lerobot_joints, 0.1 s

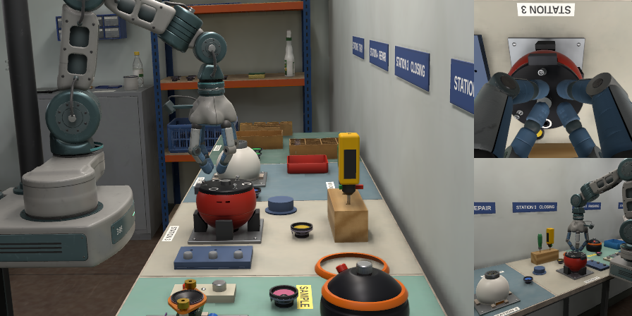R joints -95 81 1 124 0 55 -32, 334 237 156, 0 0 -100, 70 71 0, 21, tips 0 -20 157, 20 0 157, 0 20 157, -20 0 157. Torso joints 578. Base. Camera 508 -1192 467, -8 98 -20, 100 8 -4
{"j1.pos": -95.1, "j2.pos": 81.1, "j3.pos": 1.2, "j4.pos": 123.5, "j5.pos": 0.2, "j6.pos": 55.2, "j7.pos": -31.6, "grip.pos": 13, "thumb_x.pos": 0.0, "thumb_y.pos": -19.7, "thumb_z.pos": 157.2, "index_x.pos": 19.6, "index_y.pos": 0.0, "index_z.pos": 157.4, "middle_x.pos": 0.0, "middle_y.pos": 20.0, "middle_z.pos": 157.4, "ring_x.pos": -19.8, "ring_y.pos": 0.0, "ring_z.pos": 157.4, "t1.pos": 578.0, "forward.pos": 0.0, "left.pos": 0.0, "turn_left.pos": 0.0}

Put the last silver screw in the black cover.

{"j1.pos": -92.5, "j2.pos": 76.5, "j3.pos": 6.1, "j4.pos": 117.7, "j5.pos": 0.0, "j6.pos": 56.2, "j7.pos": -29.4, "grip.pos": 13, "thumb_x.pos": 0.0, "thumb_y.pos": -20.0, "thumb_z.pos": 157.3, "index_x.pos": 20.5, "index_y.pos": 0.0, "index_z.pos": 157.5, "middle_x.pos": 0.0, "middle_y.pos": 21.0, "middle_z.pos": 157.5, "ring_x.pos": -20.0, "ring_y.pos": 0.0, "ring_z.pos": 157.4, "t1.pos": 577.9, "forward.pos": 0.1, "left.pos": 0.0, "turn_left.pos": 0.0}
